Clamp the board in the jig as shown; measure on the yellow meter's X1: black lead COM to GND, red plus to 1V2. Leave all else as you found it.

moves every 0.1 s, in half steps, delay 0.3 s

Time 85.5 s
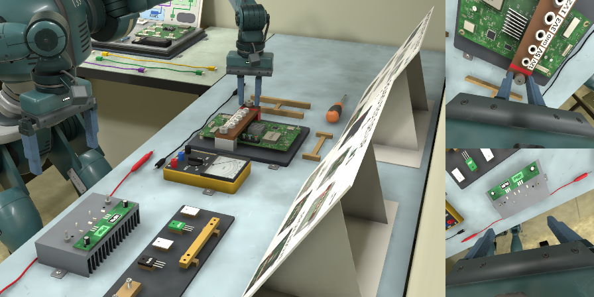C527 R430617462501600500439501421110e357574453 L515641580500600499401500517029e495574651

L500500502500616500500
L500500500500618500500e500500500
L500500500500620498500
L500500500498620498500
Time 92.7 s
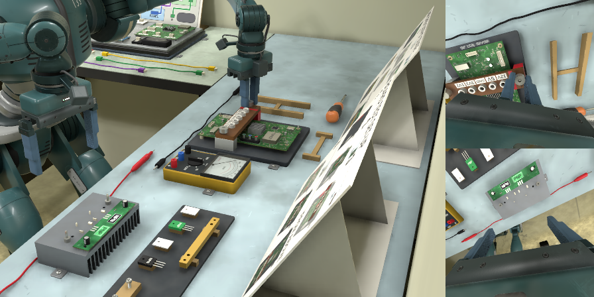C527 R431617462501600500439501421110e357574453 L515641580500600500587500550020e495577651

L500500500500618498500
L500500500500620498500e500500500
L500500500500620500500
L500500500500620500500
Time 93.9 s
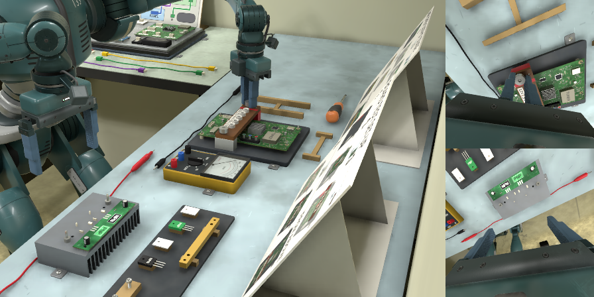C527 R430617462501600500439501421110e357574453 L515641580500600500556500417019e495577652

L500500500500524500500
L500500500500522500500
L500500500500512500500
hold
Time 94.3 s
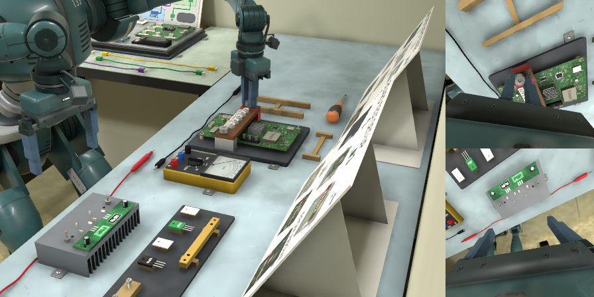C527 R430617462501600500439501421110e357574453 L515641580500600500548500412019e495577652

L500500500500502500500
hold
hold
L500500500500500500511
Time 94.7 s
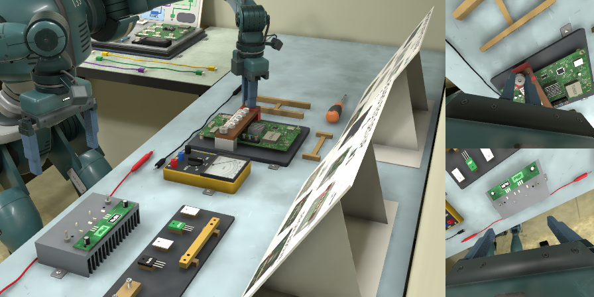C527 R430617462501600500439501421110e357574453 L515641580500600500542500409019e495578652

hold
hold
hold
hold
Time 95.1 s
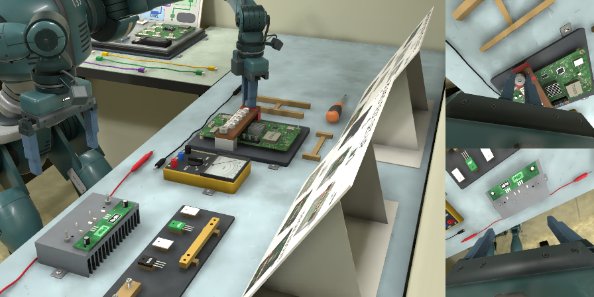C527 R430617462501600500439501421110e357574453 L515641580500600500541500409028e495578652

hold
R515500513500498500460 L500482500
R531500531500494500460 L500464500
R550502552500490500460 L502448500
R565502565500490500460 L500442500
R575504575500490500460 L500448500
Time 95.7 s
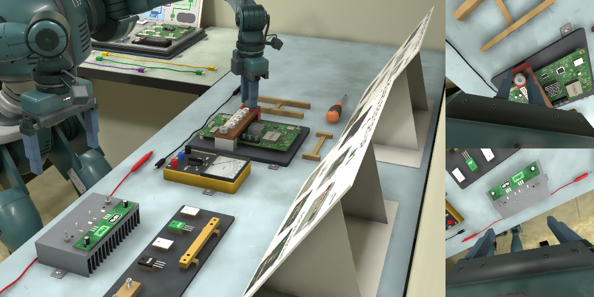C527 R433617464501600500440501420101e360573454 L515638580500600500541500409030e495577652

R580506581500490500460e595486528 L500466500
R582510582500490500461e598488536 L500484500
R582512582500490500500e596494542 L500496500
R582518582500490500500
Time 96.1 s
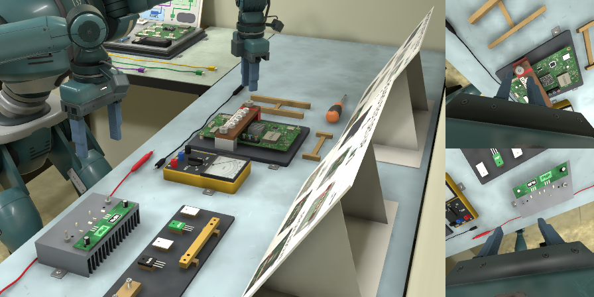C527 R447618478500600500447500415065e379571458 L515627580500600500541500409030e495574652

R582522580500490498500
R580528579500490498500
R577536577500490500500
R567544565500490500500
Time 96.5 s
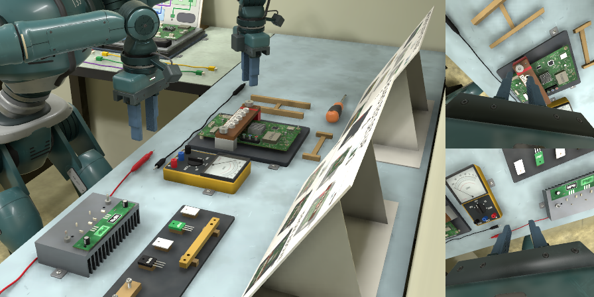C527 R465621496500600500453500412030e400571468 L515626580500600500541500409030e495574652

R554548552502490498500
R535542532500490498500
R519532519
R508518508500498498500
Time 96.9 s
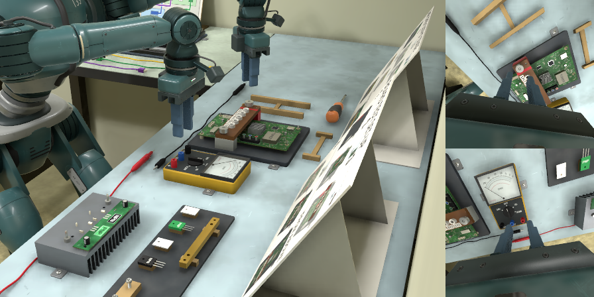C527 R481629512499600500460500408030e415577481 L515626580500600500541500409030e495574652

hold
hold
hold
hold
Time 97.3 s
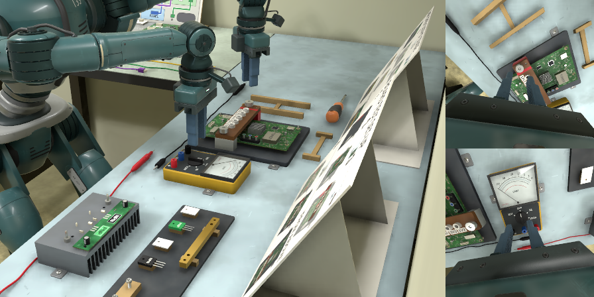C527 R485635515500600500463500407030e417579484 L515626580500600500541500409030e495574652

R498512498500500500492
R494528494500502500500
R494538494
R496540496500502500500
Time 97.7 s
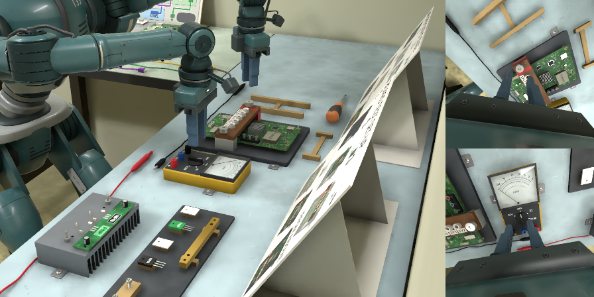C527 R485636515500600500463500407025e417579483 L515626580500600500541500409030e495574652

R498536498
R500528500
R500516500
hold
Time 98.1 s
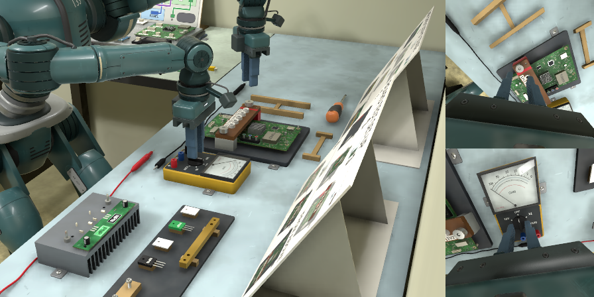C527 R484644514500600500462500408022e417583482 L515626580500600500541500409030e495574652

hold
hold
R500500500500500500478
hold
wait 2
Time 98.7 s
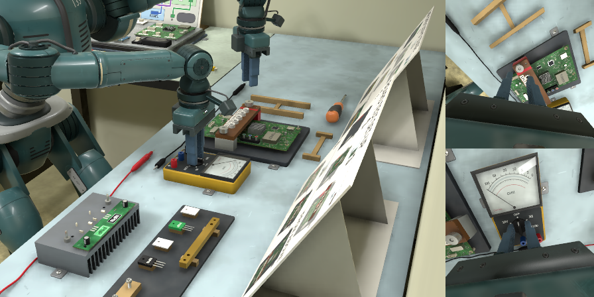C527 R484646514500600500462500408022e417585482 L515626580500600500541500409030e495574652

hold
hold
R500500500500512500500
R500500500500536500500
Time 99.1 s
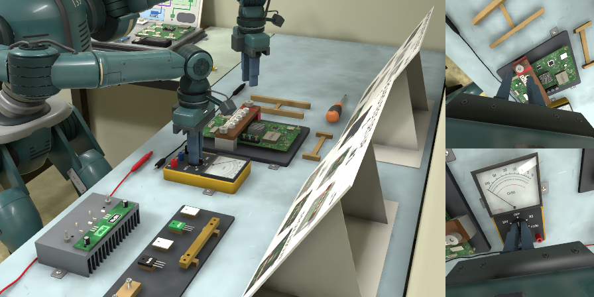C527 R484646514500600500462500408007e417585482 L515626580500600500541500409030e495574652

R500500500500552500500
R500500500500558500500e498488500
R500500500500558500500
R500500500500556500500
